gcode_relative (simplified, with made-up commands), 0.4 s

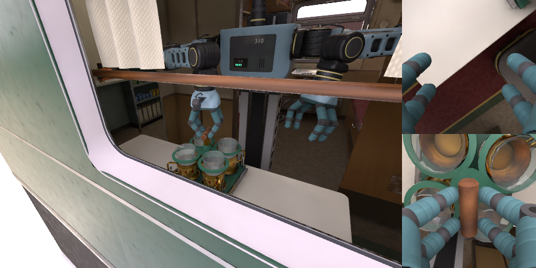R 510 11 902, 1 0 -100, 26 -96 0, 17, tips 19 -17 131, 19 16 132, -19 17 131, -19 -17 131. L 399 272 915, 21 -17 -96, -63 -78 0, 74, tips 19 45 131, 19 -45 131, -19 -45 131, -19 45 131. Base. Camera 961 294 1154, -74 -50 -44, -54 84 -5

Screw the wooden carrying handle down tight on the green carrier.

T1 G91 G1 X-0.2 Y0.2 Z-0.3 A0.0 B0.1 C-6.1 S0.0
T1 M100 (thumb) -0.3 17.4 -8.7
T1 M100 (index) 0.0 -25.6 -15.8
T1 M100 (middle) 0.0 -26.2 -14.1
T1 M100 (ring) 0.0 25.9 -14.0
T2 G91 G1 X0.0 Y0.0 Z0.0 A0.0 B0.0 C0.0 S73.4
